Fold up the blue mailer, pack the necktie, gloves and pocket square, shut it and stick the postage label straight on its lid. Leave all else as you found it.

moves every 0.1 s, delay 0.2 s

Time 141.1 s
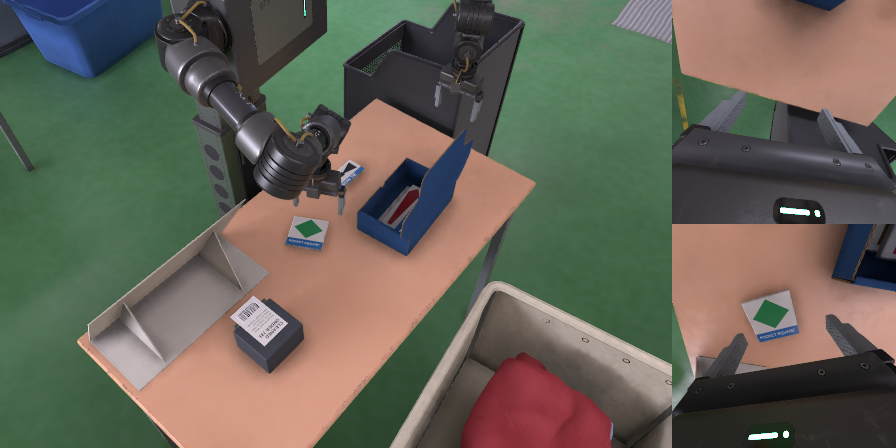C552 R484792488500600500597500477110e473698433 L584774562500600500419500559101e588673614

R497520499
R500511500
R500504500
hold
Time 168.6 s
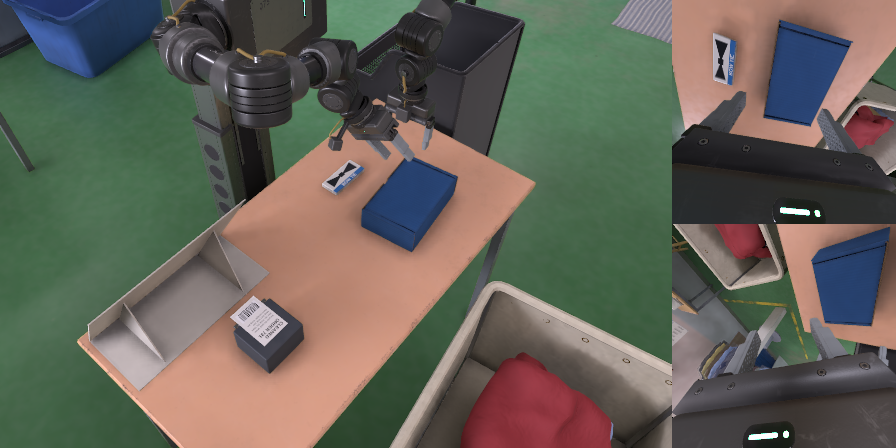C552 R535733477561578488443554561070e469652434 L544758520497600496583500444100e576667571

L500500500
hold
hold
B500500497
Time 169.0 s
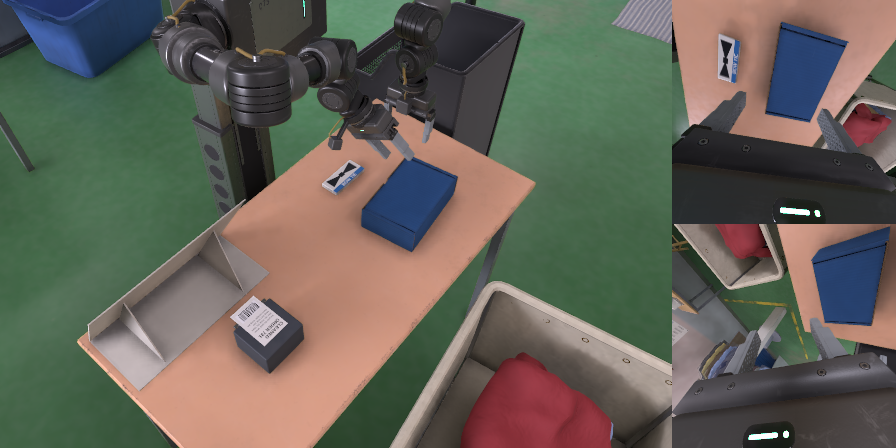C552 R535733477562578488443554561070e469652434 L544754520497600496583500444100e576664571

B499500490
B497500479
B495500468
L498500499 B494500457
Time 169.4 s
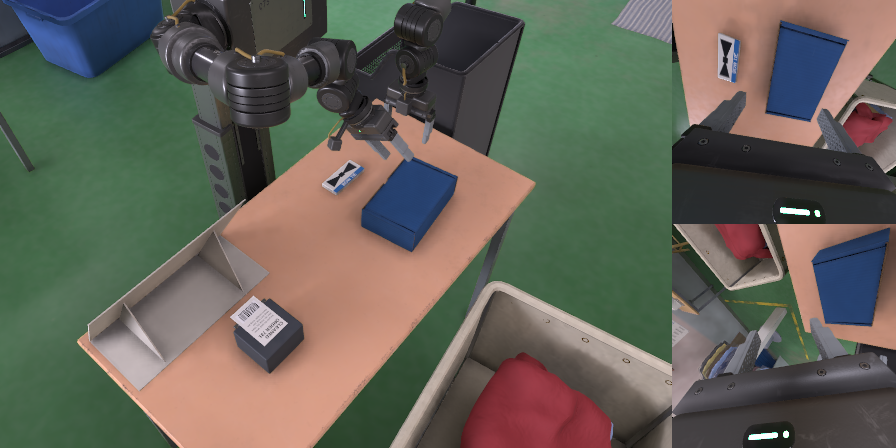C552 R534733476561578487444554562070e465652434 L543754518497600496582500442100e575664568

R497500499 B493500448
L498500499500501500500 B491500439
B490501432
R499499500 B489501427
